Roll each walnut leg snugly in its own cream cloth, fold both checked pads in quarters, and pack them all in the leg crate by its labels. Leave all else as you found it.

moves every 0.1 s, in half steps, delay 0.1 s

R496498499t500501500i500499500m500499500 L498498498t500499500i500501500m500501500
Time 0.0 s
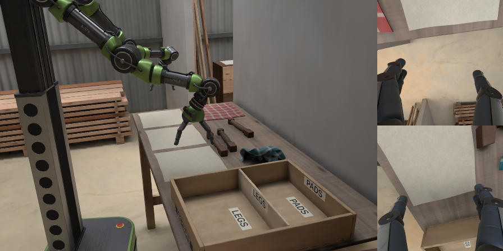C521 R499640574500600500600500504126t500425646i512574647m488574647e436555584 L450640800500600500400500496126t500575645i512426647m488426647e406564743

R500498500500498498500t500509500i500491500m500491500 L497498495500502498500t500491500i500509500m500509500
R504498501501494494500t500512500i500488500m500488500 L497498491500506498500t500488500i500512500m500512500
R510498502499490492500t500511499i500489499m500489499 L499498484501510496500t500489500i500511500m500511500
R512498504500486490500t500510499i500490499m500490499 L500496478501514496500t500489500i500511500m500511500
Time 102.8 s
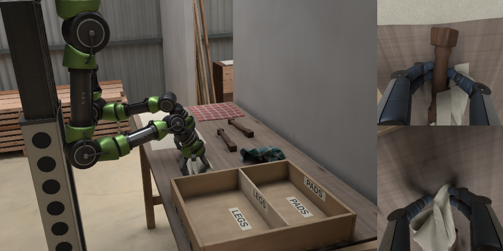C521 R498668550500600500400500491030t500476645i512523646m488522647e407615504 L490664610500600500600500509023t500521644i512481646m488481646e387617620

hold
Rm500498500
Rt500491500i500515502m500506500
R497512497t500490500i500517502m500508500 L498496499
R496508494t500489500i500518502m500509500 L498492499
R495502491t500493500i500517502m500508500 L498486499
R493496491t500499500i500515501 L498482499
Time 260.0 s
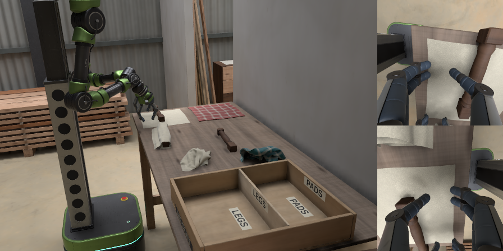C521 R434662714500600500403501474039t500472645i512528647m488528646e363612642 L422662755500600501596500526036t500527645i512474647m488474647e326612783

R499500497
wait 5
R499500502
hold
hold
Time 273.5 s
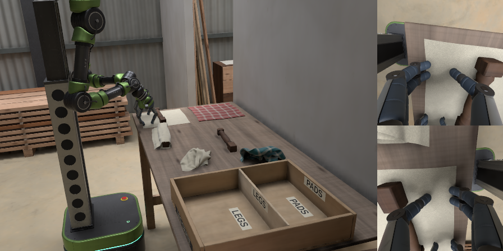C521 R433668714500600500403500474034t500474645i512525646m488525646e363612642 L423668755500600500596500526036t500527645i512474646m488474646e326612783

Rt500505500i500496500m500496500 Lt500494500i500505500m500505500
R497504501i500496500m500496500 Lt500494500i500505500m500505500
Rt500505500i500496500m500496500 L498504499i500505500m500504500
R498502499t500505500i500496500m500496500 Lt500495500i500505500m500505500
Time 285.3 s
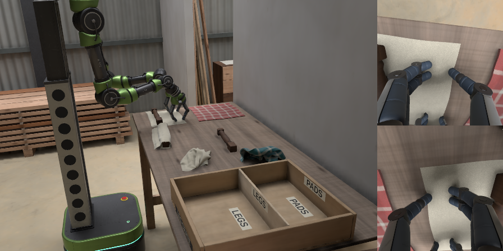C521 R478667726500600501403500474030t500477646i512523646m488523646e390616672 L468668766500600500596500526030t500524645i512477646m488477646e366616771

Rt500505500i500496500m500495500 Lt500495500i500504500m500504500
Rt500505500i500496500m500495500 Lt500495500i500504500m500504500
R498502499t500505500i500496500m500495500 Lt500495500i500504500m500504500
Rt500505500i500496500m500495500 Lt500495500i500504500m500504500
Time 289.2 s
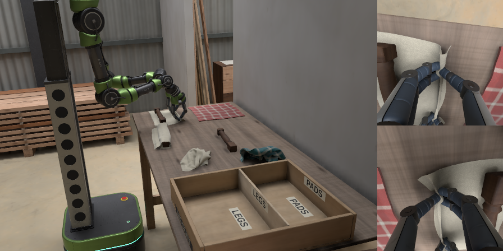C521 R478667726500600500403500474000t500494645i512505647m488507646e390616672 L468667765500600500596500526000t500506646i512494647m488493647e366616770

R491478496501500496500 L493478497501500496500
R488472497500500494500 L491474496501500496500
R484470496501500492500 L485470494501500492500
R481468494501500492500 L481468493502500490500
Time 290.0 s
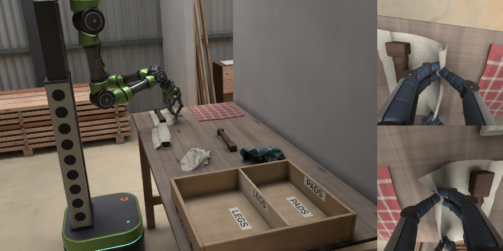C521 R473659725508600503404508474000t500494645i512505647m488507646e384617668 L464659764508600502596492526000t500506646i512494647m488493647e359617771

R465474490503500488500 L465474490503500488500
R465476490503500486500 L464476492503500486500
R463480491503500486500 L463480491503500486500
R463486491503500486500 L461486489503500486500
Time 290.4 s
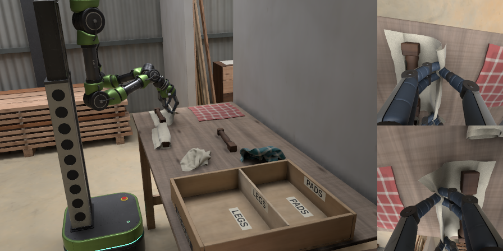C521 R468654724515599504405516474000t500494645i512505647m488507646e378617663 L458655762515599504595484526000t500506646i512494647m488493647e351617772

R461492491503500486500 L461492489503500486500
R459496490503500486500 L460496488503500486500
R459498490504500484500 L459500490503500486500
R459500490504500484500 L457500489504500484500
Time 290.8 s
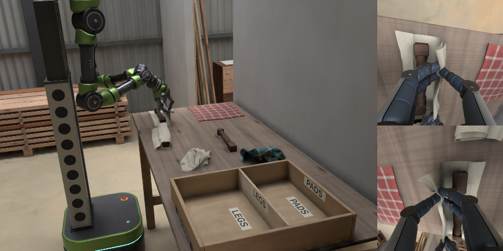C521 R462653722523597506406524475000t500494645i512505647m488507646e372616656 L452653760523597506594476526000t500506646i512494647m488493647e342616775

R459502490504500484500 L457500489504500484500
R459502490506500485500 L458500487504502484500
R459504490506500485500 L460504488504502484500
R460508488504498484500 L461508491504500484500
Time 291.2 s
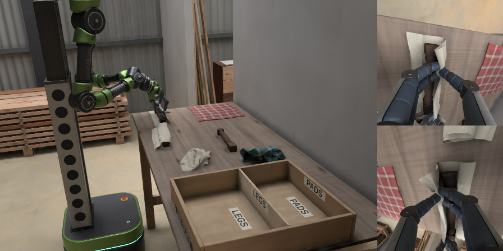C521 R455653721532594509409533476000t500494645i512505647m488507646e366614648 L445653759531595508591467525000t500506646i512494647m488493647e332614780

R461514489504498484500 L461512491504500484500
R463516490504500484500 L463516491505500483500
R467518491504500484500 L465518490504500484500
R471518493503500486500 L471518493503500486500
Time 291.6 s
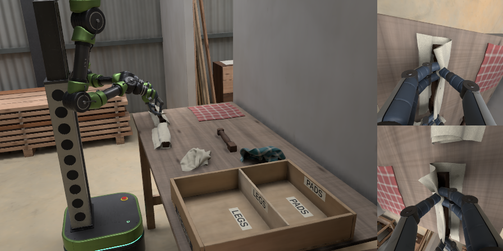C521 R449655719540591511412542476000t500494645i512505647m488507646e362611639 L439656757540591511588458524000t500506646i512494647m488493647e325612786

R474518494503500488500 L477516493503500488500
R480514496504500491500 L481516494504500491500
R484510496503500493500 L486512497503500493500
R491508496502500494500 L490510498502500494500
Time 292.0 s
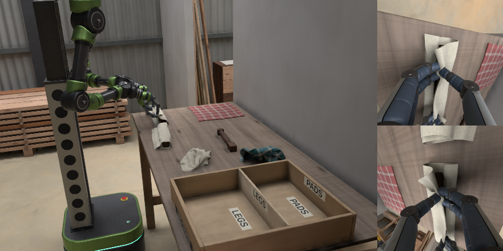C521 R445658718546588513415548477000t500494645i512505647m488507646e363609632 L435658756546588513585452523000t500506646i512494647m488493647e323610791

R494506498
L496504499501500498500
L498500499
hold
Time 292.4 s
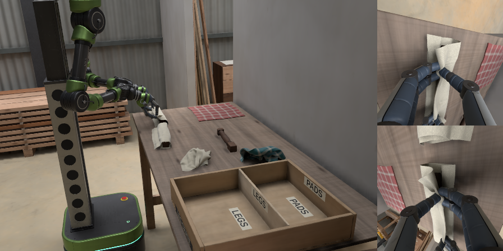C521 R444659718548587513416550478000t500494645i512505647m488507646e363608631 L435659756548587513584450523000t500506646i512494647m488493647e323609793

hold
Rt500505497i500496498m500496498 Lt500494497i500504498m500505498
Rt500497499i500504499m500503499 Lt500503499i500497499m500498499
Rt500488500i500512500m500511500 Lt500512500i500489500m500490500
Rt500486501i500514501m500513501 Lt500515500i500487500m500487500
Rt500488501i500512501
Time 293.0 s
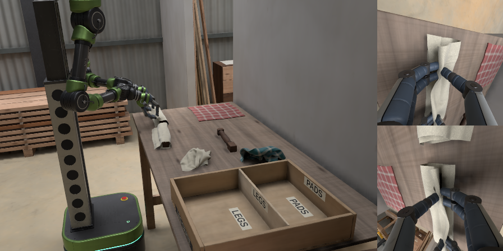C521 R444659718548587513416550478007t500487645i512512646m488512646e363608631 L435659756548587513584450523007t500512645i512488646m488489646e323609793

Rt500494500i500506500 Lt500506500i500494500
hold
hold
hold
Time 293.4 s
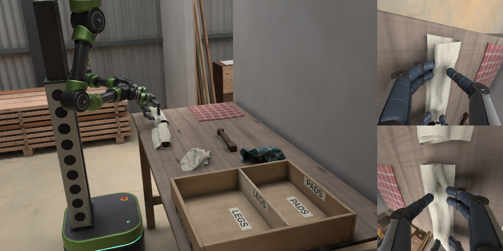C521 R444659718548587513416550478024t500479645i512520647m488519647e363608631 L435659756548587513584450523024t500521645i512480646m488480647e323609793

hold
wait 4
R499502504 L498504499
R497506507499500502500 L498508499497500501500
R496510511500500504500 L497512501496500505500
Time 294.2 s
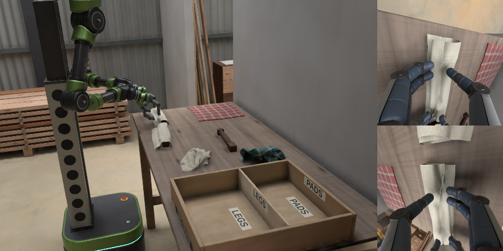C521 R444659718548587513416550478024t500479645i512520647m488520647e363608631 L435659756548587513584450523024t500521645i512480646m488480647e323609793

R496514516501500507500 L497514501495500507500
R493516517503500510500 L496516500493500508500
R493516517502500512500 L494516500492500510500
R490514515500500515500 L492514499492500514500
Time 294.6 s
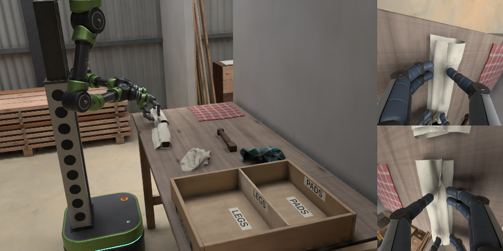C521 R444661720545588514415547478024t500479645i512520647m488520647e365609632 L434662756545588511585453524024t500521645i512480646m488480647e322609792

R488512513500500517500 L490512498492500514500
R485510509498500516500 L488508497493500517500
R484512507497498518500 L486506497493502517500
R483506506497498518500 L486504497493502517500
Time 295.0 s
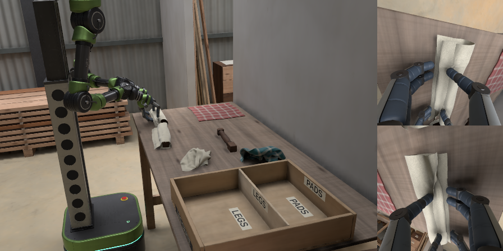C521 R442664722537592514411539478025t500478645i512520647m488520647e366610635 L432664755538592507589461526024t500521645i512480646m488480647e322610790

R483504504499498519500 L486506497494502515500
R482504501497500518500 L486504497494500515500
R485504500498500516500 L486504497493500517500
R486504498496500516500 L486504497495500517500
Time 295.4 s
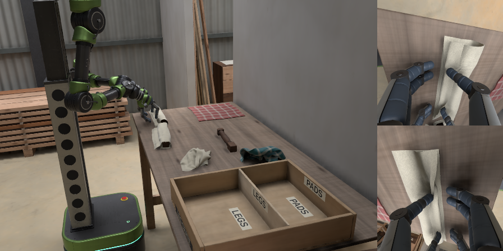C521 R439665723527595512407529477024t500478645i512520647m488520647e366611637 L430665755529596503592471526024t500521645i512480646m488480647e321610789

R486504497495498517500 L486504497495502517500
R485504494495498517500 L484502496496502516500
R481502494495498517500 L481502494496502516500
R475500492495500517500 L474500494495500517500
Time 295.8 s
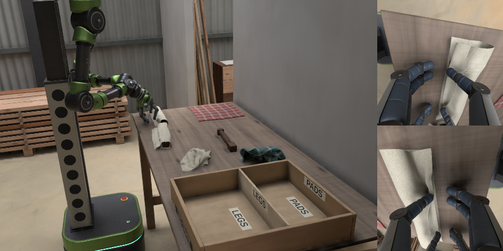C521 R436666723518598510405520476024t500478645i512520647m488520647e365611639 L428666754520598500594481526024t500521645i512480646m488480647e322610787

R471496493496500516500 L471496493496500516500
R473492491497500514500 L474490494497500514500
R479486494 L481486494
R486480497498500506500 L486480497
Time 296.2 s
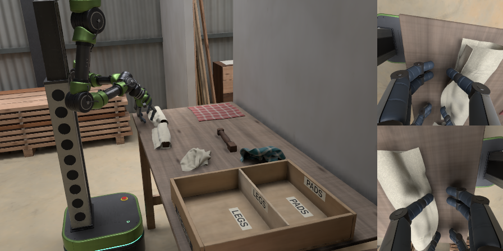C521 R432665721509599508404510475024t500478645i512520647m488520647e365612639 L423666753511599498596490527024t500521645i512480646m488480647e322610787

R493478497499500504500 L493478497499500504500
R496478499 L494478498
R498482499 L498482499
R498488499 L498488499
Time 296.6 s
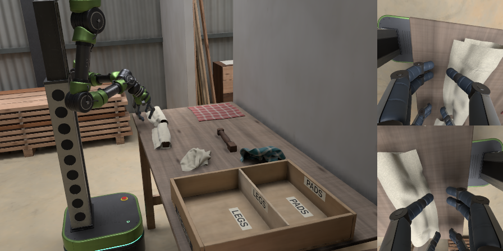C521 R430662721506600507404508475024t500478645i512520647m488520647e365611639 L421662753509600497596493527024t500521645i512480646m488480647e322610787

hold
hold
L500498500
hold
hold
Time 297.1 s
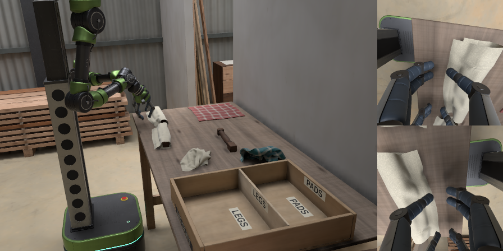C521 R430661721506600507403507475024t500478645i512520647m488520647e365611639 L421661753508600497596493527024t500521645i512480646m488480647e322610787

R504496501t500492500i500509500m500509500 L502496501t500509500i500492500m500491500
R505492504t500491500m500510500 L506492500t500510500i500491500m500490500
R510486506503500499500i500508500 L513488501501500498500i500492500m500492500
R516484509 L516484502499500497500
R522480511503500497500 L525480503500500496500t500501500
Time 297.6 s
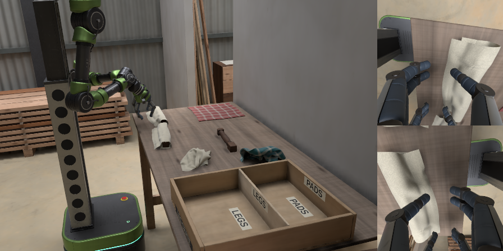C521 R431660721506600507404507475040t500471645i512528647m488528647e366612640 L422660753508600497596493527041t500530645i512472647m488472647e323611786

R524480514503500497500 L529478503498500495500
R528484516503500497500 L533482505498500495500
R531488515503500497500 L535490505498500495500
R535494516504500495500 L538496507500500496500
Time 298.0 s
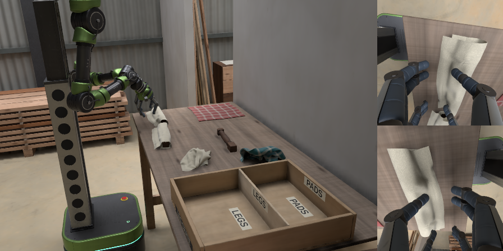C521 R435657723507599509404509475043t500470645i512529647m488529647e366613643 L427657753511599496596491527043t500531645i512471647m488471647e325612784

R539498516504500495500 L542498508500500494500
R541502516504500495500 L544500509
R541502516504500495500 L546502510499500493500
R539504516504500495500 L541504510
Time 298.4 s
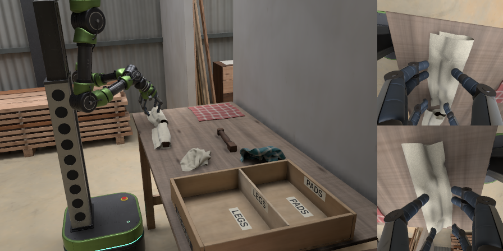C521 R441656726509599511404512475043t500469645i512529647m488529647e368614647 L434656755514599496596488527043t500531645i512470647m488471647e329613781

R535504514504500495500 L537506509498500495500
R529508509504500495500 L529508507499498493500
R519514506502500494500 L521512506
R513524505503502493500 L514522503501498492500
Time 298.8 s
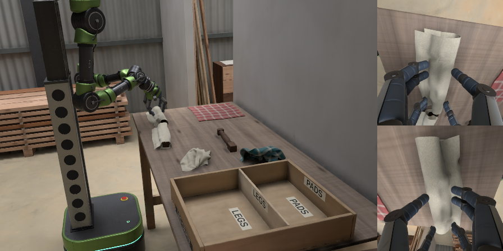C521 R448657729512598514404515475043t500469645i512530647m488529647e369615651 L441657756517598494595485527043t500531645i512470647m488471647e332614778

R507532503503502493500 L508532501501500492500
R504534501503502493500 L504536500503500493500
R500530500 L500532500502500494500
R498524499501500496500 L498524499501500496500
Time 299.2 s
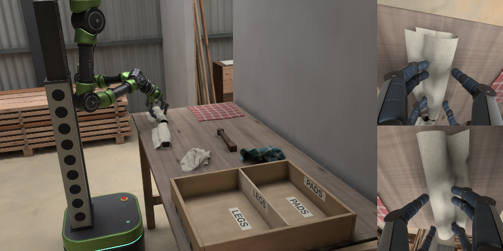C521 R450662729516598515405519477043t500469645i512530647m488529647e369615651 L443662757521598495594481528043t500531645i512470647m488471647e332614778

R496516499 L497516501
R498510499 L497510501
hold
hold
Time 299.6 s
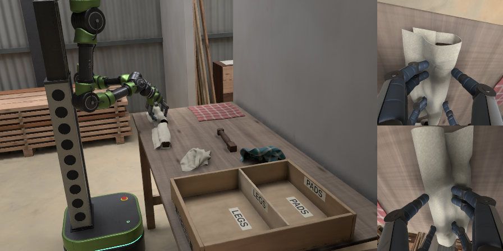C521 R450665729517597515405520477043t500469645i512529647m488529647e369615650 L443665757522597496594480527043t500531645i512471647m488471647e331614778

hold
Rt500504500i500496500m500495499 Lt500496500i500504500m500505500
Ri500495500m500494499 Lt500495500
Rt500505500i500495500 Lt500495500i500505500m500505500
Rt500504500i500495500m500495500 Lt500495500i500504500m500505500
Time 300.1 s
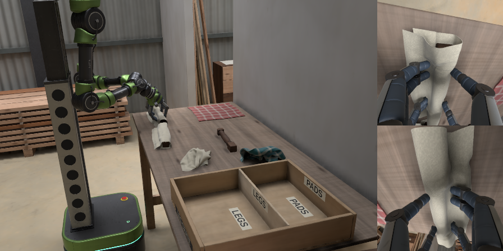C521 R450665729517597515405520477037t500472645i512527647m488526646e369615650 L443666757522597496594480527037t500528645i512473646m488474647e331614778

Rt500505500i500495500m500496500 Lt500495500i500504500m500505500
Rt500505500i500495500m500496500 Lt500495500i500504500m500505500
Rt500505500i500495500m500496500 Lt500495500i500504500m500506500
Rt500501500i500494500m500495500 Lt500494499i500504500
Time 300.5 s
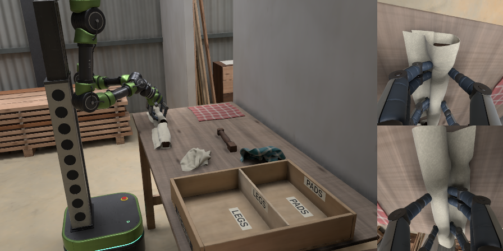C521 R450665730517597515405520477030t500475646i512522647m488522647e369615650 L443666757522597496594480527029t500524646i512478646m488477647e331614778

Lt500499499i500505500m500507499
R498500499i500493499m500494499 Li500506500m500503499
Ri500492499m500493499
Rt500502499i500492499 Lt500499500i500507500
Ri500497499m500494499 Li500507499
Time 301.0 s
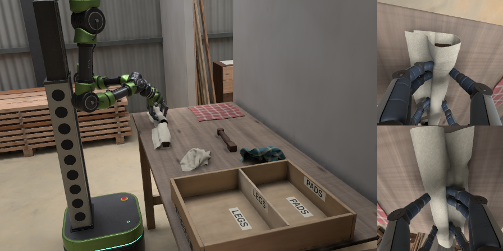C521 R450665729517597515405520477029t500473646i512519648m488520647e369615650 L443665757522597496594480527029t500526646i512480648m488479647e331614778

Rt500502499m500493499 Li500508499
Lt500495499i500506498m500504499
Rt500504499i500495499m500497499 Lt500489497i500509497m500508498
Rt500510497i500492497m500493497 Lt500484495i500513495m500511497
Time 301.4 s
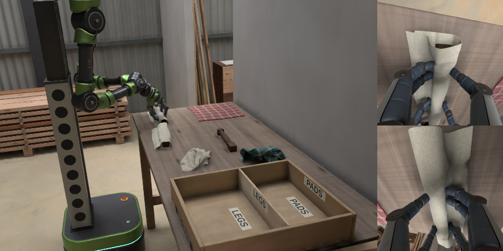C521 R450665729517597515405520477029t500471646i512518647m488518648e369615650 L443666757522597496594480528029t500527646i512482648m488481647e331614778

Rt500514496i500488496m500490496 Lt500483494i500514494m500512496
Rt500516495i500487495m500488495
Rm500488496 Lt500484495
Li500514495
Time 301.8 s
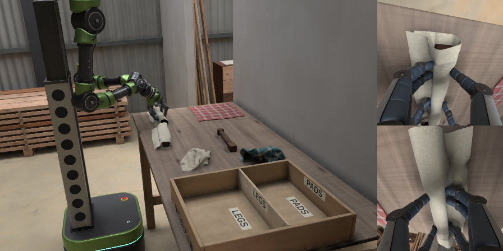C521 R450665729517597515405520477029t500472645i512518647m488518647e369615650 L443666757522597496594480527028t500526646i512482648m488481647e331614778

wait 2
R500498500499500502500 L501498498499500502500
R502498501498500506500 L503496499498500506500
R504496501497498512500 L504496500497500512500
R506494502495498517500 L506494500495502517500
R510494502494498526500 L510492502495502524500
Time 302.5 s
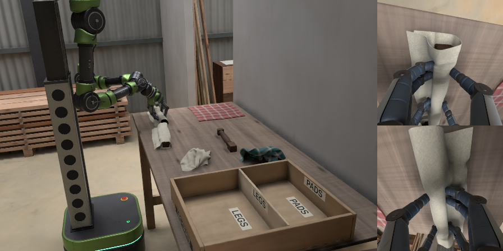C521 R450665729513598514404516476029t500472645i512518647m488518647e370615651 L443665757518598495595484528028t500526646i512481648m488481647e333614778

R512492503493496529500 L512492503493504529500
R514492503491496533500 L514490503491504533500
R512492503490496535500 L512492503490504535500
R511494504490496535500 L512492503490504535500
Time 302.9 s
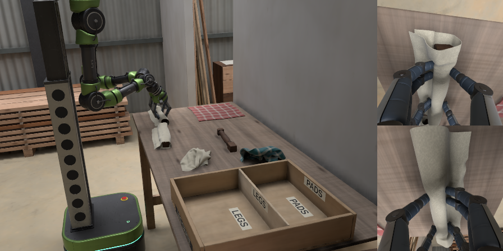C521 R452664730496599510403499474029t500472645i512518647m488518647e375616658 L445664757502599490596501526028t500526646i512481648m488481647e341616774

R511494504490494535500 L512492503490506535500
R512494503490494535500 L514492503490506535500
R512494503490494535500 L514494503490506537500
R512496503490496535500 L514496503490504537500
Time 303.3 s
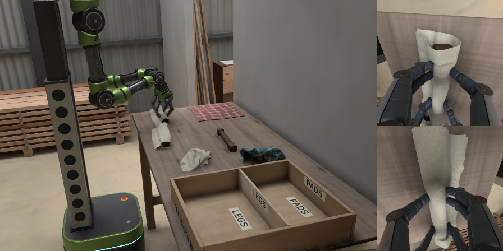C521 R454663730476597504406478473029t500472645i512518647m488518647e384617667 L447663758481597484595522523028t500526646i512481648m488481647e354617772

R513498505490496535500 L512496503490504535500
R513498505490496535500 L512496503490504535500
R512498503490494535500 L512498503490504535500
R512500503492494536500 L512498503490504535500
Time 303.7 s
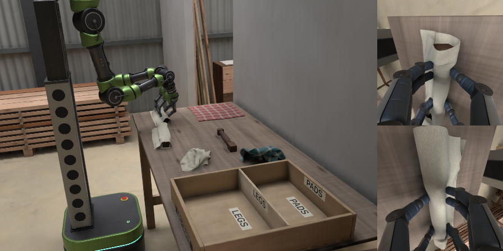C521 R455663731456590498414457473029t500472645i512518647m488517647e394615675 L449663758461590479588543519028t500526646i512481648m488482647e367616771

R512502503492494536500 L512500503490504535500
R512502503490496535500 L512500503490506535500
R510502502491496533500 L512502503491506533500
R509502504493496529500 L511502504493504529500
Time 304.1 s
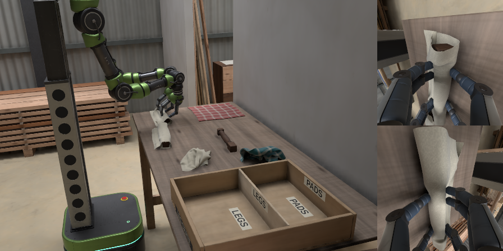C521 R457663731439579492425439474028t500472645i512519647m488517647e405612682 L451663759443578476578561515028t500526646i512481648m488482647e381613771

R507502503494496526500 L507502503494504526500
R506500502494498519500 L506500502494502519500
R502500501497498514500 L502500501497502514500
R500498500499498508500 L500498500
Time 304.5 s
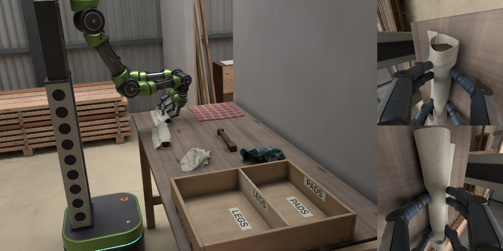C521 R459663732428568488435428475028t500472645i512519647m488517647e414608687 L452664759432568474568572511027t500526646i512481648m488482647e391609772

hold
hold
hold
hold
hold
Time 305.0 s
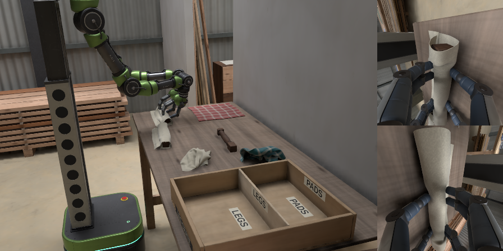C521 R459663732426567488437426475028t500472645i512519647m488517647e416607688 L452663759430567474566574511027t500526646i512481648m488482646e393608772

hold
hold
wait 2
R503498499t500514496i500487495m500491496 L502496501t500485495i500514495m500509497
R508494501t500509498i500494497m500497498 L507494503t500491497i500507497m500503498
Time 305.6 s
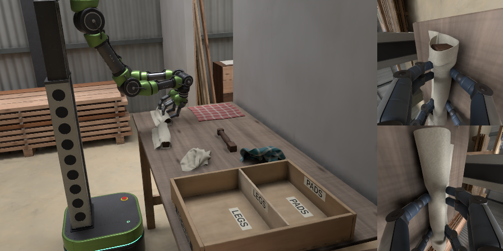C521 R459663732426567488437426475028t500472645i512519647m488517647e416607688 L452664759430567474567574511027t500526646i512481648m488482646e393608772

R516488504t500502500i500504499m500507500 L516488504t500499499i500496498m500494500
R520484504t500496501i500511500m500513501 L521484506t500504500i500490499m500489500
R516480502503500493500m500513501 L517480507500500494500t500506501i500489500m500488501
R509478499503502486500i500508500 L507478505503498486500m500493501
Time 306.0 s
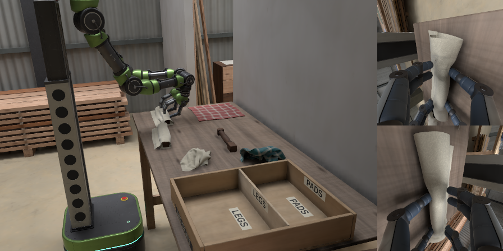C521 R462661733427567488437426475034t500473645i512524647m488524646e418606689 L455662760430567474567574510034t500527645i512476646m488476646e395607772

R501476496506502479500t500498500m500503500 L497474503504498478500m500497500
R498474495505502476500 L493472501506498474500
R497474492506502474500 L491474501507498473500
R497476490507504473500 L493476501508496475500
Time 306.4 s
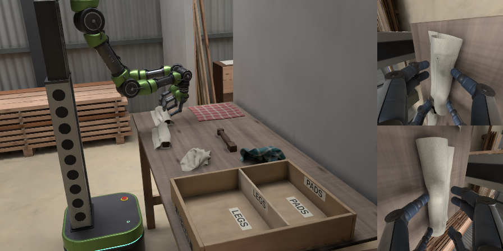C521 R463658732435575490429435474042t500470646i512529647m488529647e414608686 L455658761439575475575565513042t500530646i512471647m488471646e391609772

R498480488509504473500 L493480501508496475500
R498482488509504473500 L493482501508498475500
R494486487506502474500 L488486497509498473500
R490488487504502474500 L484488496509498473500
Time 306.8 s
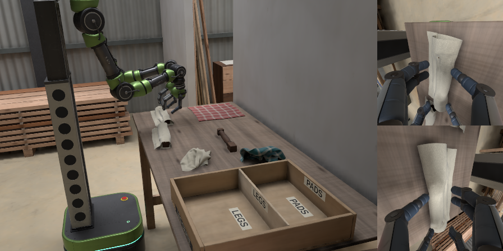C521 R463655730447585495419448473042t500470646i512529647m488529647e407612682 L455655761452585478584552517042t500530646i512471647m488471646e383612772

R484490485502502473500 L479490494510498474500
R479490483502502473500 L475490492510498474500
R473492481502502473500 L471492491510498474500
R470494479505502472500 L468494489510498474500
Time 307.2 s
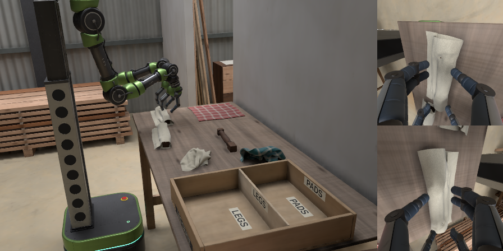C521 R461653728461592498412462473042t500470646i512529647m488529647e399614677 L452654760466592483590538521042t500530646i512471647m488471646e373615771

R466494478505502472500 L464494488512498477500
R464496477502502473500 L461496489512498477500
R464498477502502473500 L462498493512498475500
R464500477500502472500 L461500495512498475500
